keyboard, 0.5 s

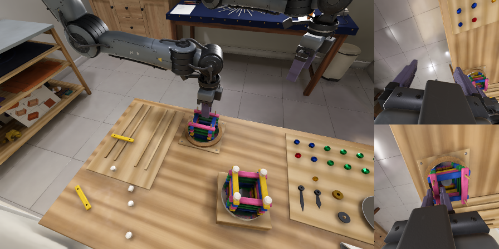R 57 465 459, 0 100 0, -32 0 -95, 20. L 364 336 515, 0 100 0, -71 0 -70, 94. Base. Camera 556, -3 76 65, 100 3 0

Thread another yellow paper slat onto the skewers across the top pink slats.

R> r14 z3
